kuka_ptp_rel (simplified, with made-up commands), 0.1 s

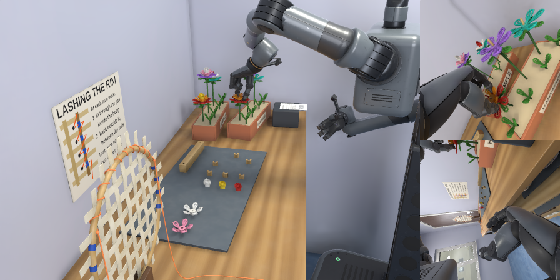R joints -43 15 -10 111 -75 83 -160, 217 -57 941, -34 83 44, 64 55 -53, 50, tips 17 13 124, 27 79 125, 6 80 125, -16 80 121. L joints 112 47 -106 99 -110 51 -114, 573 0 1029, 12 14 -98, -94 33 -7, 14, tips 17 -24 124, 25 -65 125, 6 -44 74, -13 -40 65. Torso joints 682. Base. Camera -25 1328 1491, 45 -79 -41, -88 -47 -5

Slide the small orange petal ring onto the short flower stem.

R: GRIP(50.3)
L: GRIP(12.7)
L: SET_thumb({thumb_x -0.1, thumb_y 0.9, thumb_z 0.0})
